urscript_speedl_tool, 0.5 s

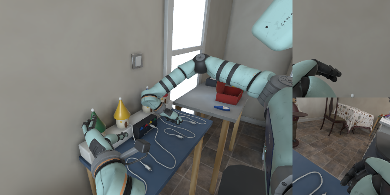R 137 432 676, 25 90 36, 83 0 -56, 13, tips 14 22 90, 14 57 91, 6 36 62. L -109 233 350, 13 22 97, 89 40 -21, 81, tips 13 10 103, 18 -89 104, 3 -89 105. Base. Camera 533, -1 39 92, 100 3 0

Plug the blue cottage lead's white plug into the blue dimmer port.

speedl(in_tool([0.010, 0.001, 0.041, -0.73, 0.05, 1.43]), a=5) # right
rq_move(216) # right
set_thumb([0.000, 0.000, 0.000]) # right
set_index([0.000, 0.000, 0.000]) # right
set_middle([0.000, 0.000, 0.000]) # right
speedl(in_tool([0.000, 0.000, 0.001, 0.00, 0.00, 0.00]), a=5) # left
rq_move(0) # left
set_thumb([0.000, 0.000, 0.000]) # left
set_index([0.000, 0.000, 0.000]) # left
set_middle([0.000, 0.000, 0.000]) # left
set_base([0.000, 0.000, 0.000])
